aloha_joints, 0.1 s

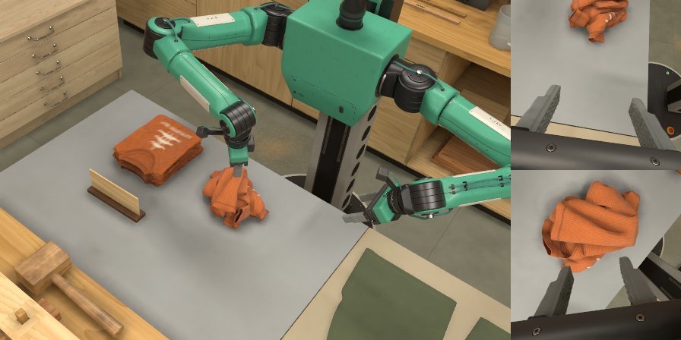R joints 101 21 -97 96 -70 95 -59, 524 -44 200, -20 -11 -97, -70 -68 22, 54. L joints 77 80 -71 115 128 -70 -60, 477 305 229, 2 -70 -71, -100 -1 -1, 80. Torso joints 592. Base. Camera 1434 567 1304, -60 -36 -72, -58 81 8
[1.338, 1.403, -1.238, 2.010, 2.227, -1.230, -1.043, 0.73, 1.768, 0.365, -1.685, 1.683, -1.230, 1.666, -1.032, 0.49, 0.592, 0.000, 0.000, 0.000]

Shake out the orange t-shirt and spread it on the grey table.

[1.337, 1.406, -1.238, 2.012, 2.230, -1.227, -1.045, 0.73, 1.732, 0.286, -1.720, 1.610, -1.228, 1.660, -0.975, 0.48, 0.592, 0.000, 0.000, 0.000]
